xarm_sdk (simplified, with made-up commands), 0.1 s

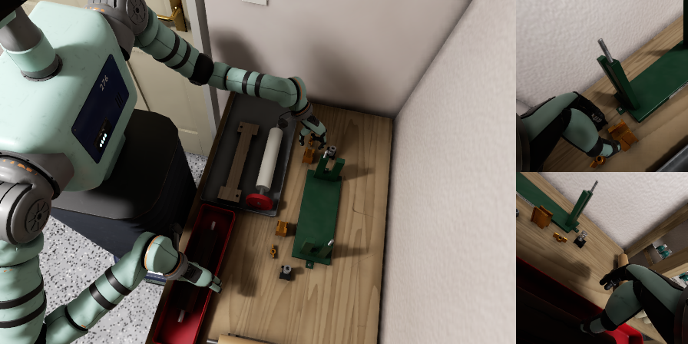R 310 -236 867, 3 3 -100, 96 -29 2, 63, tips 12 2 104, 18 78 105, 4 77 105. L 533 227 858, -1 -21 -98, -100 6 0, 28, tips 12 -11 104, 12 -67 105, 5 -36 62. Base. Camera 454 -355 1795, -7 44 -90, 98 19 2
right.set_servo_cartesian([310.3, -236.3, 866.5, 179.0, -2.0, 73.2])
right.set_gripper_position(665)
right.move_thumb(12.3, 1.7, 104.4)
right.move_index(17.6, 77.5, 105.4)
right.move_middle(3.7, 77.2, 104.9)
left.set_servo_cartesian([533.5, 226.9, 857.6, -179.7, -12.3, -93.7])
left.set_gripper_position(295)
left.move_thumb(12.5, -11.1, 104.3)
left.move_index(12.2, -67.1, 105.2)
left.move_middle(5.2, -36.3, 62.2)
base.move(0.0, 0.0, 0.0)

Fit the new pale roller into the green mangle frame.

right.set_servo_cartesian([328.5, -252.1, 870.4, 178.4, -2.8, 64.8])
right.set_gripper_position(669)
right.move_thumb(12.4, 1.3, 104.4)
right.move_index(17.6, 77.8, 105.3)
right.move_middle(3.2, 76.6, 104.7)
left.set_servo_cartesian([533.2, 227.1, 857.7, -179.7, -12.4, -93.7])
left.set_gripper_position(294)
left.move_thumb(12.1, -10.8, 104.3)
left.move_index(12.2, -67.0, 105.2)
left.move_middle(5.2, -36.5, 61.9)
base.move(0.1, 0.0, 0.0)
